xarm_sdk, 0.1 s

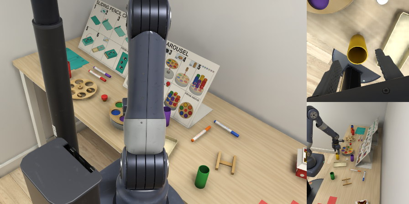R 282 246 115, 0 -1 -100, 79 -61 0, 61. Base. Camera -310 -324 907, 59 50 -63, 69 -72 7
arm.set_servo_cartesian([282.3, 246.1, 115.3, 180.0, 0.5, 52.1])
arm.set_gripper_position(470)
base.move(0.0, 0.0, 0.0)

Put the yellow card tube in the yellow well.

arm.set_servo_cartesian([282.0, 247.4, 92.6, 180.0, 0.4, 52.1])
base.move(0.0, 0.1, 0.0)
